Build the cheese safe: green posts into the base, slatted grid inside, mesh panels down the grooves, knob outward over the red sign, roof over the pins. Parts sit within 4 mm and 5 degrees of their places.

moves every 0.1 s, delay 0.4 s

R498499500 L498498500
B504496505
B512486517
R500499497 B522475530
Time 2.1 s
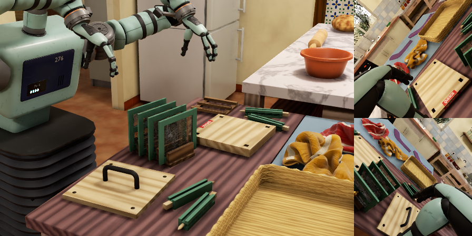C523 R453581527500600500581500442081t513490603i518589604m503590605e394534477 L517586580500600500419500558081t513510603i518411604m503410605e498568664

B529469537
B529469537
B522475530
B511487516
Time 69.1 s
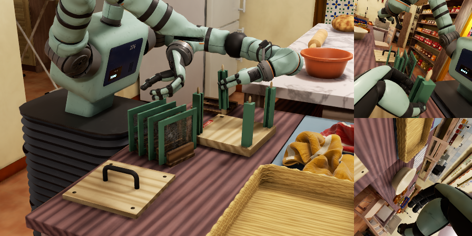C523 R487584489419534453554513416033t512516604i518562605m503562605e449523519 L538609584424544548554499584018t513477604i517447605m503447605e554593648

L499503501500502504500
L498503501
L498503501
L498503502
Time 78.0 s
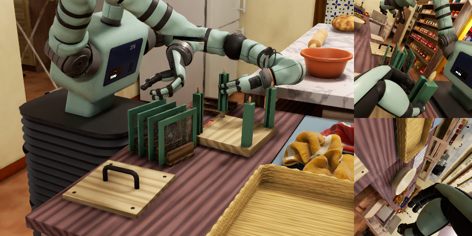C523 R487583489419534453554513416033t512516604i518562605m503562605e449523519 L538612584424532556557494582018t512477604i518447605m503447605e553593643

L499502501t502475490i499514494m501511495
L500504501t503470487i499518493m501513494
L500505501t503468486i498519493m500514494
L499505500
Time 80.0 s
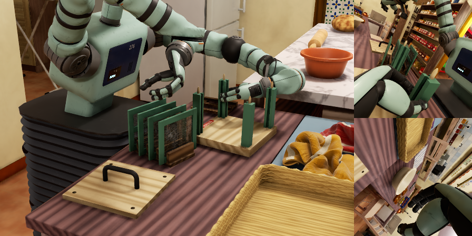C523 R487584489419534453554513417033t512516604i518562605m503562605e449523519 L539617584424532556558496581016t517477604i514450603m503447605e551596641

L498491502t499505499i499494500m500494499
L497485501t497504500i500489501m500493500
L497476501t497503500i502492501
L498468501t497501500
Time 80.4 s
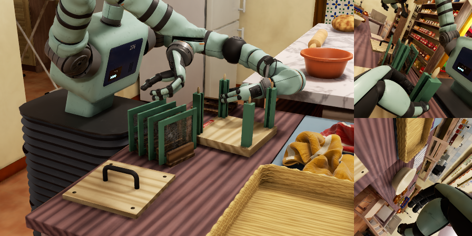C523 R487584489418534453554513417033t512516604i518562605m503562605e449523519 L539618584424532556558495581022t517480605i513447604m503445606e551596641

L498461501t498500500i503499501
L498457502t498498500i503501501m500502500
L498458502t499495499i502501500m500502499
L498462501t499498500
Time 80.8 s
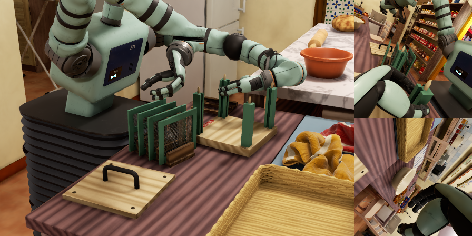C523 R487583489418534453554513416033t512516604i518562605m503562605e449523519 L539610584424532556558495581034t515484604i514439605m503438606e552593642

L498467501
L498473501
L498485501
L498495502
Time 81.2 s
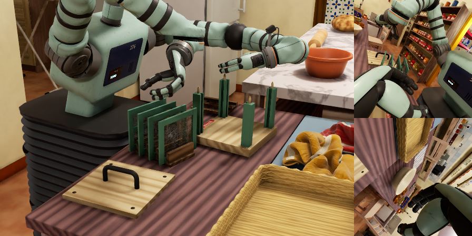C523 R487583489418534453554513416033t512516604i518562605m503562605e449523519 L539591584424532556558495581029t513481604i517439605m503440605e553582643

L498499502
hold
hold
hold
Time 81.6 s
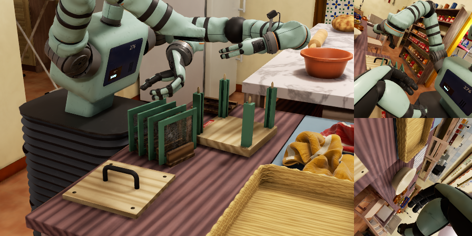C523 R487584489418534453554513416033t512516604i518562605m503562605e449523519 L539583584424532556558495581030t512482604i517439605m503440605e553579642

L498499501499500500500
L498499501496501500500
L497498502492501500500
L497497502486501500500e500499505
L497497502479500501500e502497507
L496495500474500501500e502497509
L495493498469499501500e503496510
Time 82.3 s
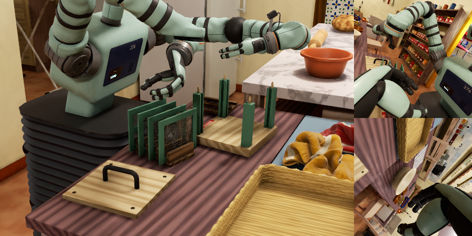C523 R487584489419534453554513417033t512516604i518562605m503562605e449523519 L539584584424534556559497581030t512482604i517439605m503440605e553579642

L495490495465497502500e503496513
L495486492461494502500e502496517
L496482490459490502500e503495518
L498477487458486503500e502495520
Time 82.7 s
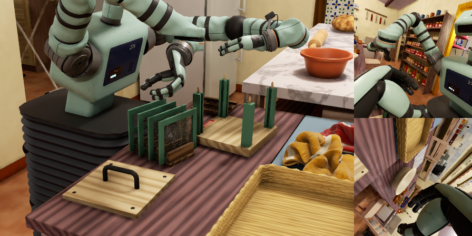C523 R487583489419534453554513416033t512516604i518562605m503562605e449523519 L538583583424548544559522578030t512482604i517439605m503440605e554578646

L502473484459480503500e502495521
L507469482461475502500e501495524
L514468482466469502500e500494526
L523471483472464502500e499495527
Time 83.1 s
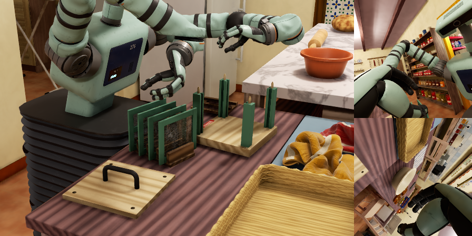C523 R487583489418534453554513416033t512516604i518562605m503562605e449523519 L537578578421561504552564557030t512482604i517439605m503440605e555575654

L532477486479461500500e498495526
L538489491488459499500e497495527
L542503496499458499500e495495530
L542519503509460498500e494495528
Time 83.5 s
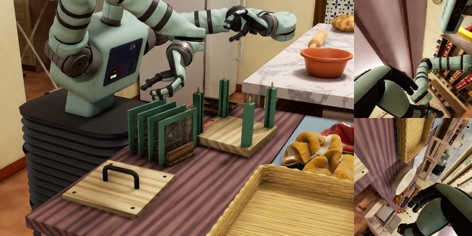C523 R487584489418534453554513416033t512516604i518562605m503562605e449523519 L541565568430543443534590526030t512482604i517439605m503440605e556572665

L536534512518465497500e493494526
L526548521526472497500e492495526
L513557529532480497500e491495526
L499561536536488498500e490494523
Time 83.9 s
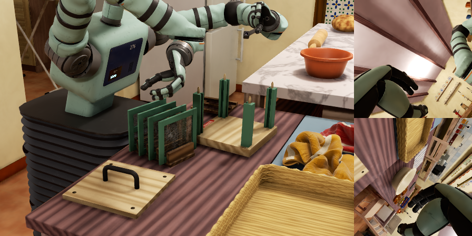C523 R487583489418534453554513416033t512516604i518562605m503562605e449523519 L562561562486532406519594529030t512482604i517439605m503440605e553568681

L485560542537496499500e490493521
L472556545536504500500e491495519
Re503501500 L464547546533510502500e490495517
L459540547529515504500e491497513
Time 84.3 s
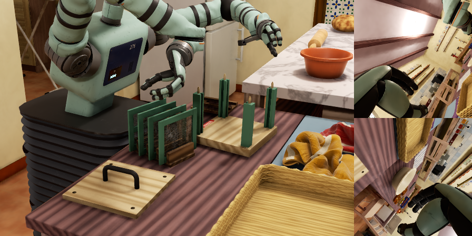C523 R487583489418534453553513416033t512516604i518562605m503562605e449523519 L572582571520562424507577564030t512482604i517439605m503440605e550567691

L458531544525517505500e492498512
L461521539520518506500e493497511
L464514534516517507500
L469508528512515506500
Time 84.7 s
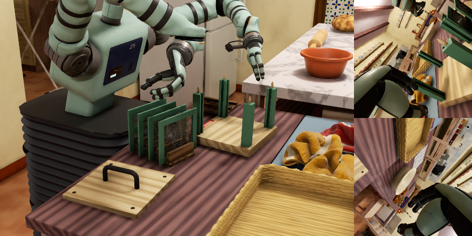C523 R487583489418534453553513416033t512516604i518562605m503562605e449523519 L563608593519592465510534594030t512482604i517439605m503440605e545564701

L476505522508512505500
L484502514505508504500
L491500507503504502500
L496499502502502501500
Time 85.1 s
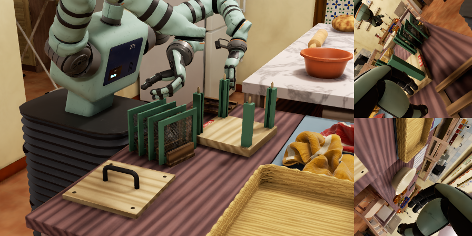C523 R487583489418534453554513416033t512516604i518562605m503562605e449522519 L545619612506599491534506594030t512482604i517439605m503440605e541563707

hold
hold
hold
hold
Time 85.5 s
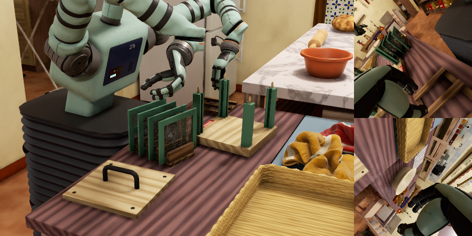C523 R487583489418534453554513416033t512516604i518562605m503562605e449523519 L537622619500600500546500589030t512482604i517439605m503440605e539563709

hold
L500498499
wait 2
L499500500
L499506500
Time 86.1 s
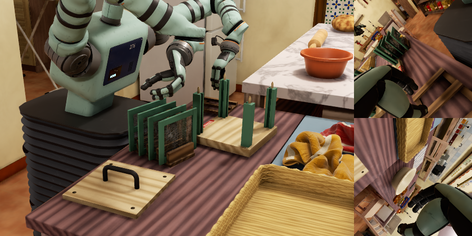C523 R487583489418534453554513416033t512516604i518562605m503562605e449523519 L537621619500600500547500588030t512482604i517439605m503440605e539563709

L499514499
L499521499
L499524500
L499523501e505507495
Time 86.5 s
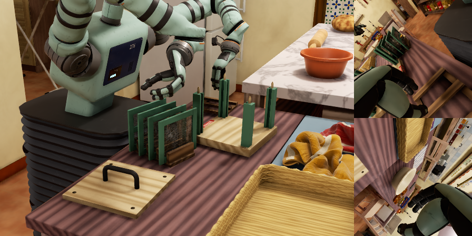C523 R487583489418534453554513416033t512516604i518562605m503562605e449523519 L538622619500600500547500588030t512482604i517439605m503440605e540563709

L498521500499500499500t500498500i500501500m500502500e505506495
L498516500t500496500i500504500m500504500
L499510500t500496500
L499504500t500496500m500504500
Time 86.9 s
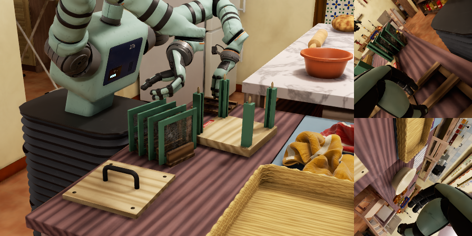C523 R487584489418534453554513417033t512516604i518562605m503562605e449523519 L538631619499600500547500588030t512482604i517439605m503440605e542567707

Lt500496500i500503500m500504500
Lt500496500i500503500m500504500
Lt500496500i500503500m500504500
Lt500496500i501503500m500504500
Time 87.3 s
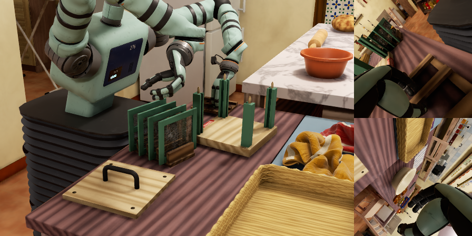C523 R487583489418534453554513416033t512516604i518562605m503562605e449523519 L538639619500600499547500588024t512479604i517442605m503443605e543569706

Lt500496500i501504500m500504500
Lt500501500m500499500
Lt500501500i500504500
Lt500496499i499500500m500501500
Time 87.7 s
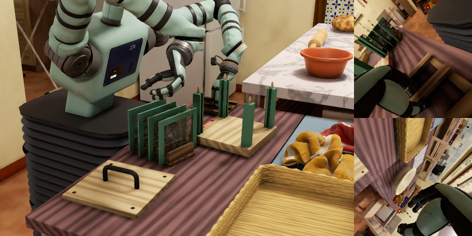C523 R487583489418534453554513416033t512516604i518562605m503562605e449523519 L537639619500600499547500588016t513475604i517445605m503447605e543569706

Lt501489497i499503499m500504499
L499497500t501484495i499506497m500506498
L499491500t502484495i500509497m500506498
L499483500t501486495
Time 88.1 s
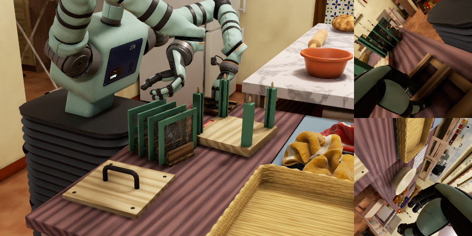C523 R487583489418534453554513416033t512516604i518562605m503562605e449523519 L537639619500600499547500588015t513475605i518449605m503448605e543569706

L499472500
L498463500
L498455500
L499450500
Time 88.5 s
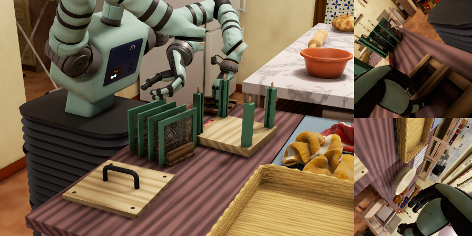C523 R487583489418534453554513416033t512516604i518562605m503562605e449523519 L538637619500600499547500589011t513472604i518448605m503449605e542568707

L500448499500499500500
L500448496500498500500e496484498
L500453490500493500500
L501460483500487501500
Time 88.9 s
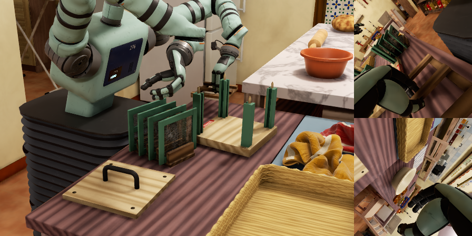C523 R487583489418533453554513416033t512516604i518562605m503562605e449523519 L537622619500600499547500588011t513472604i518449605m503449605e540564709

L502474478500484501500
L503486475500483500500
L503492475500482500500
L502494475500482499500
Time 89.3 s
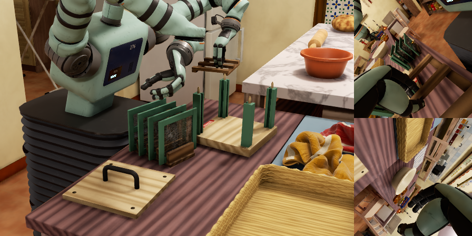C523 R487583489418533453554513416033t512516604i518562605m503562605e449523519 L538600617501600500542500591011t513472604i518449605m503449605e537557709

L502494475499482499500
L502495476499481500500
L502495476500481500500e504485476
L503495475500482499500
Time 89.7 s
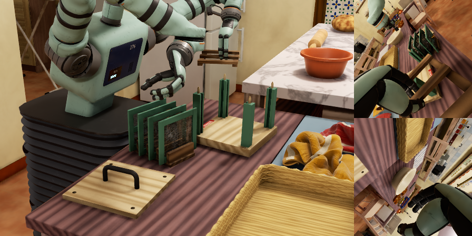C523 R487584489418534453554513417033t512516604i518562605m503562605e449523519 L540593606500600500517500599011t513472604i518449605m503449605e540553701

L503494475499482499500
L502495476499482499500
L502495476500482499500t500487496m501507497
L503494475500482499500
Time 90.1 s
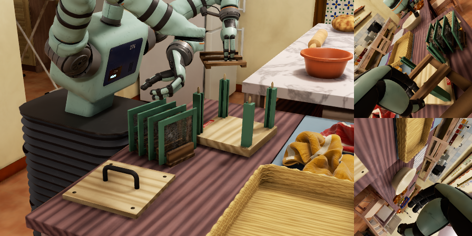C523 R487583489418534453554513416033t512516604i518562605m503562605e449523519 L541590594500600500485499599011t513472604i518449605m503449605e543545689

L503494476500481499500
L502495476500481500500
L502495476499482500500
L503494476499482499500
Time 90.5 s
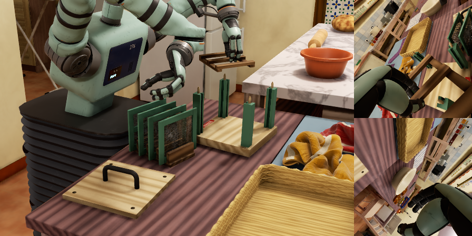C523 R487584489418534453554513417033t512516604i518562605m503562605e449523519 L543588582500600501458500591011t513472604i518449605m503449605e542538675

L503495477500483499500
L502498479500484499500
L501508483499487500500
L501517488499490500500e495501477
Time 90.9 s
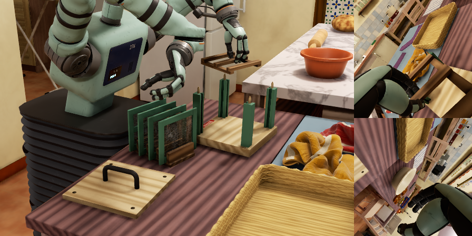C523 R487584489419534453554513417033t512516604i518562605m503562605e449523519 L544587573500600500437500578011t513472604i518449605m504449605e540534665

L501518494
L500514499500498499500
L499508501
hold
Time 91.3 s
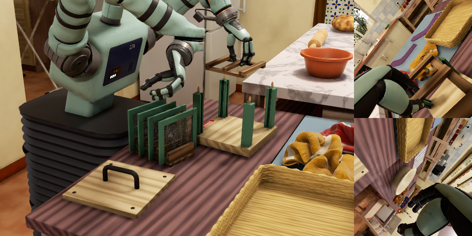C523 R487584489419534453554513417033t512516604i518562605m503562605e449523519 L545587563500600501420500560011t513472604i518449605m504449605e535530651

L499499502
hold
hold
L499503502499500500500
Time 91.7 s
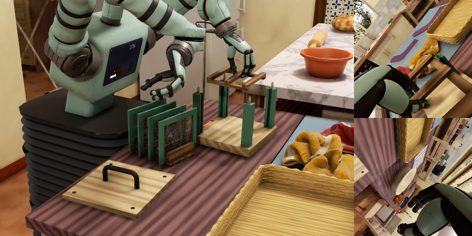C523 R487584489419534453554513417033t512516604i518562605m503562605e449523519 L546594561501600501417500556011t513472604i518449605m504449605e535531646

L499507503498500500500
L500508503497500500500
L500509503498499500500
L499513502499499500500
L499518501
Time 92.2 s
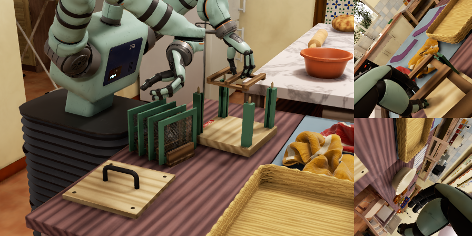C523 R487584489418534453554513417033t512516604i518562605m503562605e449523519 L546595561501600500417501556011t513472604i518449605m504449605e535531646

L499524501
L499530501
L499534501
L499535501
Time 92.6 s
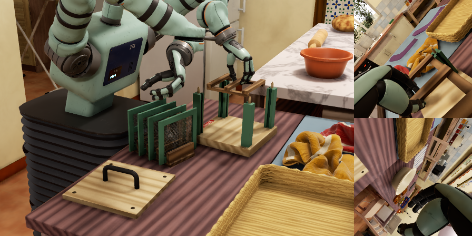C523 R487584489418534453554513416033t512516604i518562605m503562605e449523519 L546601562501600497416502555011t513472604i518449605m504449605e537533647

L499532500500501500500
L499529500
L499524501
L499519501
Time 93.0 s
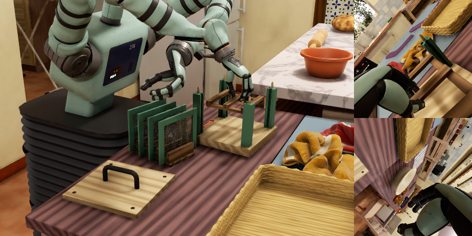C523 R487584489419534453554513417033t512516604i518562605m503562605e449523519 L546616562501600497416502555011t513472604i518449605m504449605e541541641

L499513501
L499509501
hold
L499500502
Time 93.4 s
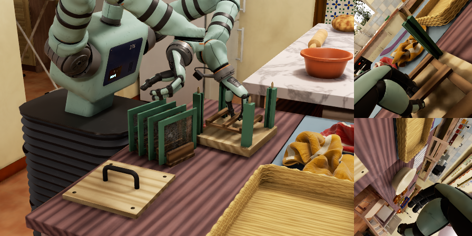C523 R487584489419534453554513417033t512516604i518562605m503562605e449523519 L546628561501600497417502556011t513472604i518449605m504449605e543547638

Lt502486495
hold
Lt501490497i499506498m500505498
L499499501t500497499i500502499m500502499
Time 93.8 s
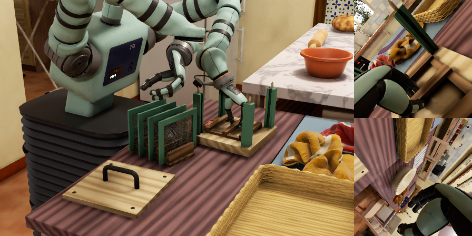C523 R487584489419534453554513417033t512516604i518562605m503562605e449523519 L546633561501600497417502556011t512472604i518449605m504449605e544550637

L500498501t500501500i500499500m500499500
Lt500501500i500499500m500499500
Lt500502500i500498500m500498500
L499498501t500502500i500497500m500497500
L499496501t500506500i500494500m500494500
L499490501t500507500i500493500m500493500e497493501
L499482501
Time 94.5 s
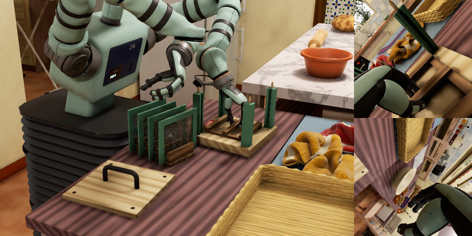C523 R487584489418534453554513417033t512516604i518562605m503562605e449523519 L546633561501600497417502556014t513474604i518448605m504448605e544550637

L499472501
L499464501
L500457501
L499453501t500496500i500502500m500503500
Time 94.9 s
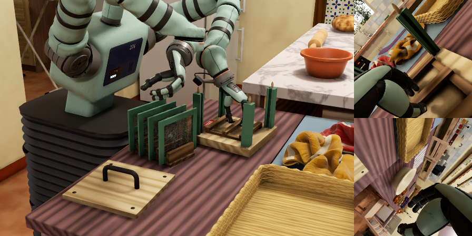C523 R487584489418534453554513417033t512516604i518562605m503562605e449523519 L546630561501600497417502556026t512480604i518442605m504442605e543548637

L499451501t500495500i500504500m500505500
L500451501t500495500m500505500
L500453501t500496500i500504500m500504500
L499457501t500499500i499500500m500501500
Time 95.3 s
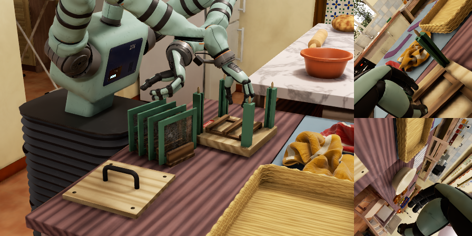C523 R487584489418534453554513416033t512516604i518562605m503562605e449523519 L546614561501600497417502556030t512482604i518440605m504440605e540540642

L499464501t501494498i500503499m500502499
L499472501t500501500i500499500m500501500
L499484501t500495499i500503500m500502500
L500494501t501492498i500506499m500503499
